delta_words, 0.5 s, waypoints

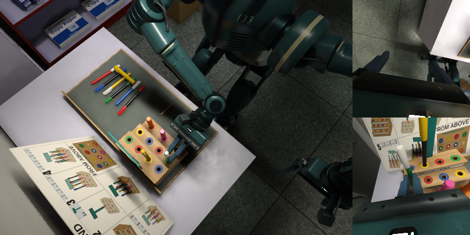R -31 709 138, -61 48 -63, -72 0 70, 10. L 329 636 44, 0 100 0, -72 0 69, 110. Base. Camera 824, -2 94 35, 100 2 0

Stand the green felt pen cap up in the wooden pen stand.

R down 13 close 10 L right 0 B500500500
